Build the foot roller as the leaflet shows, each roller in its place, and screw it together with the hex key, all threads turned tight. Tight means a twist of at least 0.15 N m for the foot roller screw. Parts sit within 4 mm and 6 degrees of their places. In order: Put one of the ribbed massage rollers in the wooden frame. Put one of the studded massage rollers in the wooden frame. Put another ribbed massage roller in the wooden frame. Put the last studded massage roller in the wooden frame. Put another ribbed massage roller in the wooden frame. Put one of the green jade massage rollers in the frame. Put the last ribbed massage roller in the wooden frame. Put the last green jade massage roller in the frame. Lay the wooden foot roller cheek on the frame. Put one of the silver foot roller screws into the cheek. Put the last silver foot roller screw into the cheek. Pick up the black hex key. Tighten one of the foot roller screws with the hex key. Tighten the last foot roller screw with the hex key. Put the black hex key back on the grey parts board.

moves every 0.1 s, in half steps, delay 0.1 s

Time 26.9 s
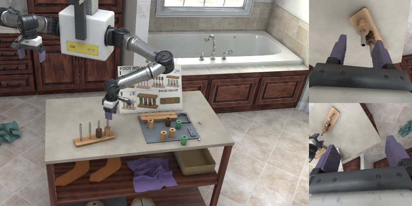C533 R370699630500600500402500522094e324674695 L471788649500600500471500404058e541716689

L614526551
L616524550
L615524553
L614524551
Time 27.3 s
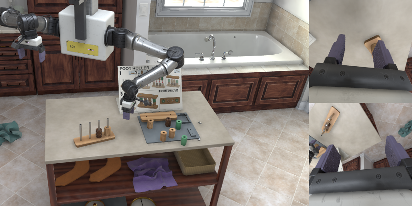C533 R370699630500600500402500522094e324674695 L495793660500600500471500404058e555717711

L609524549
L597520544
L577516536
L554510525e509500551
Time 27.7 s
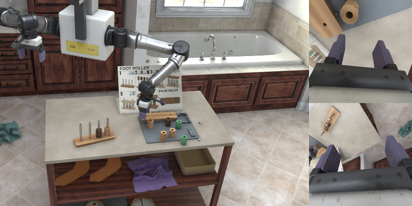C533 R370699630500600500402500522094e324674695 L516798670500600500471500404058e561716730

L530506512e503506530
L512502503
hold
hold
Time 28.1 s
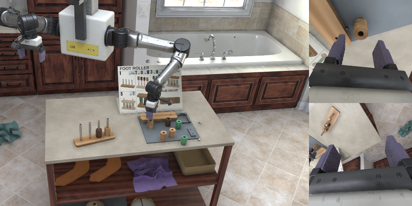C533 R370699630500600500402500522094e324674695 L522799672500600500471500404058e562716734

hold
L500514500
L500528500
L498542501
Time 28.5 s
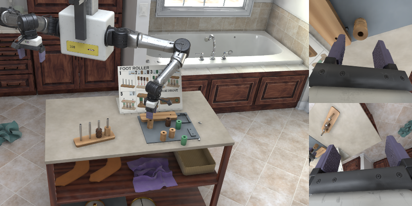C533 R370699630500600500402500522094e324674695 L522801672500600500471500404058e561716732

L498546501
L500544500
L500532500500500500469
L500520500
